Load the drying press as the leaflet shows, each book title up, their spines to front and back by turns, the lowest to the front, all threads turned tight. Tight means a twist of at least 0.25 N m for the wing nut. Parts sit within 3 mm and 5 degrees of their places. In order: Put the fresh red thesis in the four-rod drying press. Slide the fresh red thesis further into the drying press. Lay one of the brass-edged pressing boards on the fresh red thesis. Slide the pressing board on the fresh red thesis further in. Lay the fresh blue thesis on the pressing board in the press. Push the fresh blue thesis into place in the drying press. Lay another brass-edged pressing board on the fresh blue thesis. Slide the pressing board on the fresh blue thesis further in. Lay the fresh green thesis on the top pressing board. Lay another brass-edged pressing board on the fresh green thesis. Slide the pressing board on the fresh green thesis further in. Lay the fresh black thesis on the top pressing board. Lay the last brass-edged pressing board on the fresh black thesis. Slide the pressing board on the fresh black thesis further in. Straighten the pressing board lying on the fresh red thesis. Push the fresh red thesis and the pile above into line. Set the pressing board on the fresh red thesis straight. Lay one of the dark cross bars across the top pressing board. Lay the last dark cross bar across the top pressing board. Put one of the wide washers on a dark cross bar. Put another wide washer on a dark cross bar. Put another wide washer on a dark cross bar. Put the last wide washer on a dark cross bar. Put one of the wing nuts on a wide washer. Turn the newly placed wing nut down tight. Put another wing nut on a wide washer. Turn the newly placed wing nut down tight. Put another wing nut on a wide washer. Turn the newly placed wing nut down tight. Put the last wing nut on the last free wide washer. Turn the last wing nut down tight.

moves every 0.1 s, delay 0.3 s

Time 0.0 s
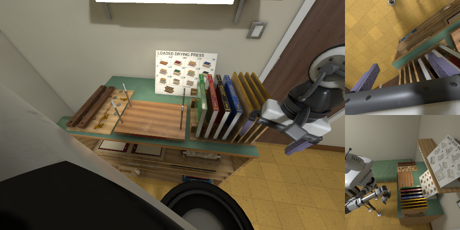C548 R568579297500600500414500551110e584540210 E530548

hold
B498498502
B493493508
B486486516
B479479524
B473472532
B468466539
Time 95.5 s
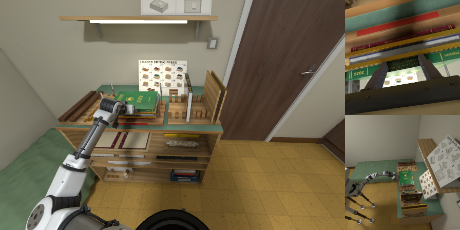C539 R436610399501567574400500501070e419606274 E500539

R513467482e494484495
R526460484500500500482e495479502
R541458490e498474514
R551459495500500500484e502470524
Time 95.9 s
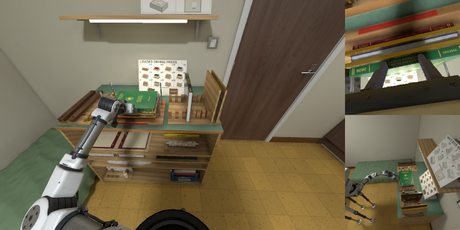C539 R437606396501567574400500501070e417603272 E500539

R556459498e505467529
R556460499500500500490
R556461500
R558463501499501500493e516465538
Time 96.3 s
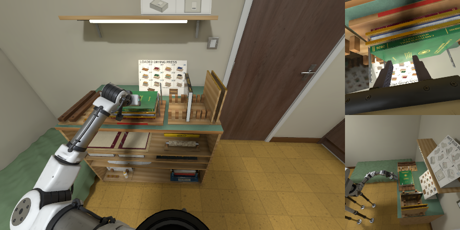C539 R451589392501567575400500501040e416594277 E500539

R560468504e522463539
R562473507498500500497e527462540
R564481510497500500500e534467543
R565485512496500500500e540470544
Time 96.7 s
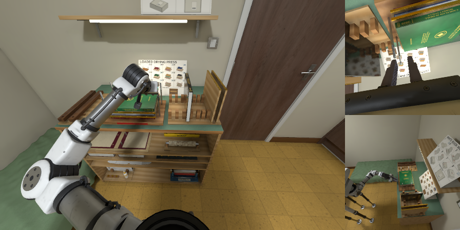C539 R474574392501567574400500502023e421580291 E500539

R566491514495500499500e544475542
R566496516495500499500e549478540
R566498518495500500500e553479537
R566498518495500500500e556483534
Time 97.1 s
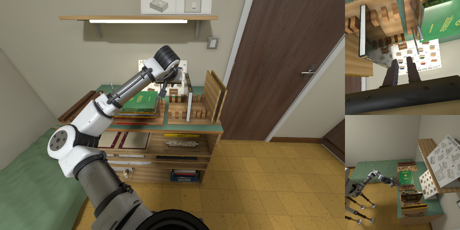C539 R500565395501570571400500502020e434566308 E500539

R566497517495500500500e559485530
R566498517494500500500e563486526
R566498518494500500500e567487521
R563500520493500499500e570490517
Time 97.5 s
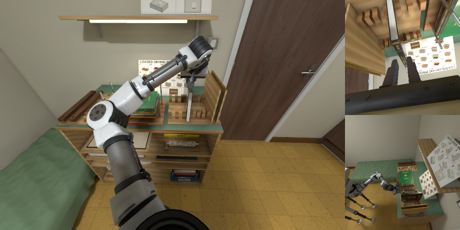C539 R527563402501576565400500501020e455557323 E500539

R551505525491500499500e567493511
R537509530488500500500
R521512530488500500500
R510512526489500500500
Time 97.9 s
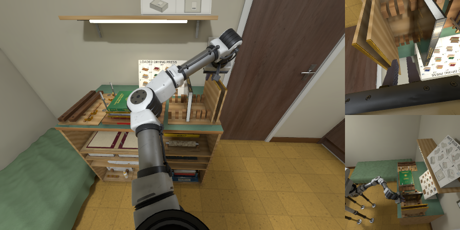C539 R554563409501582558400501501020e483552333 E500539

R502508517493500500500
hold
R498501502
hold
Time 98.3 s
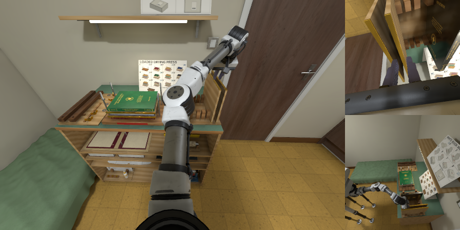C539 R565567420501590543400501501020e508550333 E500539

hold
hold
R500511503
R501523506
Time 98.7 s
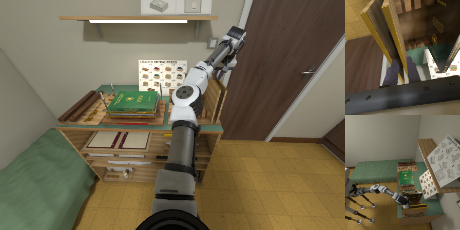C539 R565568422501591541400501501020e513550333 E500539

R501532510
R500533512
R500530512
R500525510
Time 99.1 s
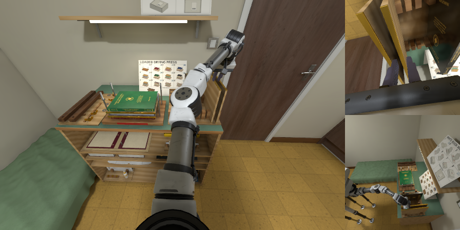C539 R565572423501591541400501501020e512553334 E500539

R501515506
hold
R500500500
hold
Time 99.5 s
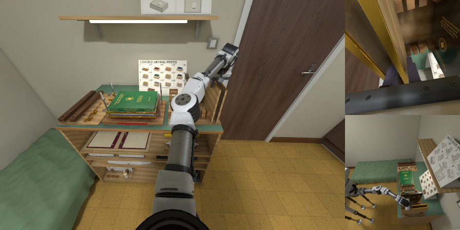C539 R565584428501591541400501501020e512559336 E500539

R499500500500500501480
R500500500
hold
hold
